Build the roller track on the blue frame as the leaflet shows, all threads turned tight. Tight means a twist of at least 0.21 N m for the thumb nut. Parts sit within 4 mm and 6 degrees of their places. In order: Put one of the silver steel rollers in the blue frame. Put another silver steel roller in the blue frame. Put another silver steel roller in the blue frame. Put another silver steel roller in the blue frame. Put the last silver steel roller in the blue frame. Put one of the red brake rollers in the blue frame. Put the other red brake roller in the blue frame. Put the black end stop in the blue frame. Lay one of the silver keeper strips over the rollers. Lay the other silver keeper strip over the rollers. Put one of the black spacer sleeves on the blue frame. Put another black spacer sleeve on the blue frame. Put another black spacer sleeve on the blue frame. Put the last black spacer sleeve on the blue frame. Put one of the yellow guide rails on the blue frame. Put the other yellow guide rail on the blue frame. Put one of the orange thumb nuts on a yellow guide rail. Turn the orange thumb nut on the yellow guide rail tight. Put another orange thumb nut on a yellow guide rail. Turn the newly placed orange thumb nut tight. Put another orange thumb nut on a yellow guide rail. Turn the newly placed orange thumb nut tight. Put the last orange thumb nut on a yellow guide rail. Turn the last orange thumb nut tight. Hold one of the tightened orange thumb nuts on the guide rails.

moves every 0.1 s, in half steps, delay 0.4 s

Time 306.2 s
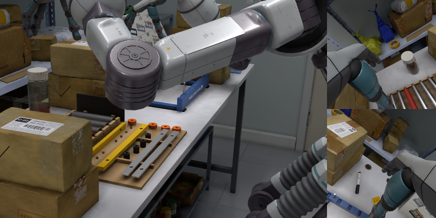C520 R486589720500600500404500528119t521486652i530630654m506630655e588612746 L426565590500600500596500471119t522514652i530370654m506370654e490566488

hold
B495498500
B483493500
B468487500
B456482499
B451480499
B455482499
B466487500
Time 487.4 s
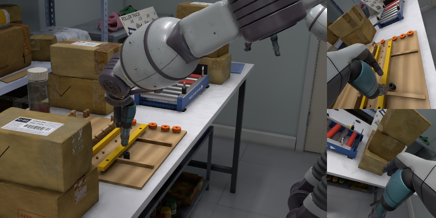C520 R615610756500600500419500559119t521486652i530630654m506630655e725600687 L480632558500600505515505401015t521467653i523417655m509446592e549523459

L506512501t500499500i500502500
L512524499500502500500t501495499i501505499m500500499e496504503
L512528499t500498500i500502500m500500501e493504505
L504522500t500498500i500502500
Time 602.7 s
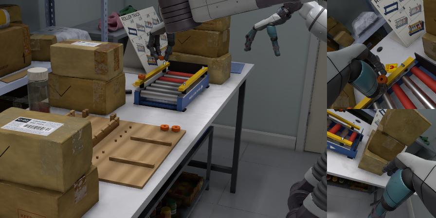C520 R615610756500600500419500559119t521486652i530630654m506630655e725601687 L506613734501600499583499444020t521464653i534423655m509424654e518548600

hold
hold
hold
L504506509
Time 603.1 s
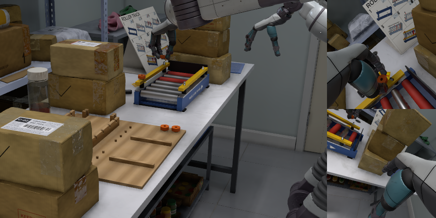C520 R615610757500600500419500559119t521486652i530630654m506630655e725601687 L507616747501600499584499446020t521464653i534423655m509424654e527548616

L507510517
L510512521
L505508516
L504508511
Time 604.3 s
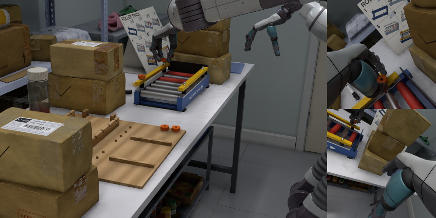C520 R615610756500600500419500559119t521486652i530630654m506630655e725601687 L509621751500600500584500446020t521464653i534423655m509424654e531551621

L500502500
hold
Lt500495499i500503499m500502499
Lt501500500i500500501m500500501
Lt500501500i500499500m500499500
Lm500499500
Lt500501500i500499500m500499500
Lt500501500i500498500m500498500
Lt500505500i500494500m500494500
Lt500505500i499493499m500492500
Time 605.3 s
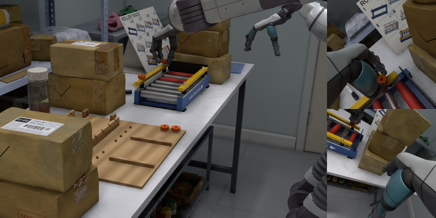C520 R615610756500600500419500559119t521486652i530630654m506630655e725601687 L509622751500600500584500446023t521465653i534422655m509423654e532551621

Lt500503500i499495500m500494500
Lt501500500i500498500
L513502505
L536506514502500501500i500501500e510500512
L528506525t500499500
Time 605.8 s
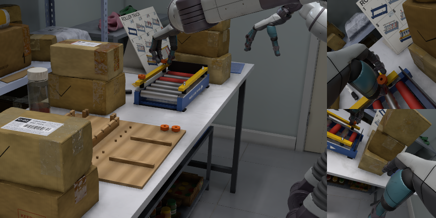C520 R615610756500600500419500559119t521486652i530630654m506630655e725601687 L509622751500600500584500446032t521469653i534417655m509418654e532552621

L485504537
L451502513m500504500
L435500460
L461500426e443504426
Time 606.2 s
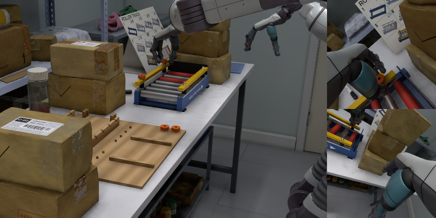C520 R615610756500600500419500559119t521486652i530630654m506630655e725600687 L513623752500600501584500446036t522469653i534415655m509411655e533551623

L500502424t493496499e449506427
L543500473t494492499
L566500538t499498500
L541500574
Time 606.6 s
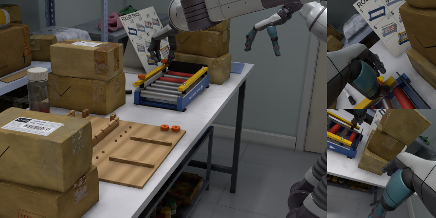C520 R616611757500600500420500559119t521486652i530630654m506630655e725600687 L507623754500600500584500446037t528473654i533415655m509415655e534551624

L498502575t501501500
L455500527i500503499e515486528
L433498459i500501500m500501499e466492465
L458498423e444502425
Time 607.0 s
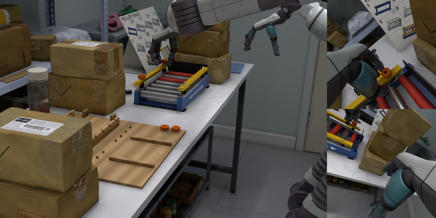C520 R614610756500600500419500559119t521486652i530630654m506630655e724601687 L510623747500600501585501447035t520468653i533410656m509416655e529552617

L501500422e451510424
L545500473t494492499e485508472
L567504541t499498499e527506539
L541500574t500499500e548496574
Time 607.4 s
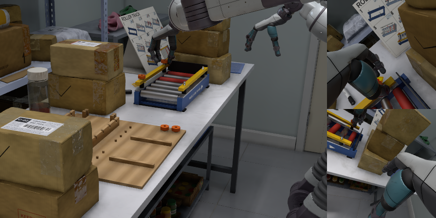C520 R616611757500600500420500559119t521486652i530630654m506630655e725601687 L506623752500600500584500446040t528476654i533416655m509416655e530551619

L499500573e549490572
L454498524e516488526
L433498459e471496465
L459498426e446506425
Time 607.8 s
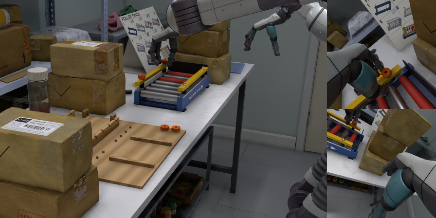C520 R614610756500600500419500559119t521486652i530630654m506630655e724601687 L510623747500600501585501447035t520468653i533410656m509415654e529552617

L501502422e450514425
L543502473t495492498e485510472
L565502540t499498499e527502539
L542500577
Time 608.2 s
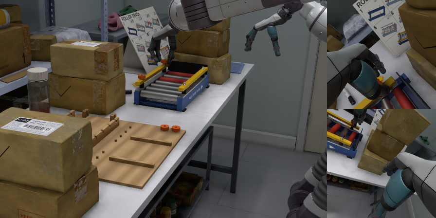C520 R616611757500600500420500559119t521486652i530630654m506630655e725601687 L506623752500600500584500446041t528476655i533416655m509415654e531551619

L500502574t501501500
L454498524i500502499
L432498457
L458498423e443504426
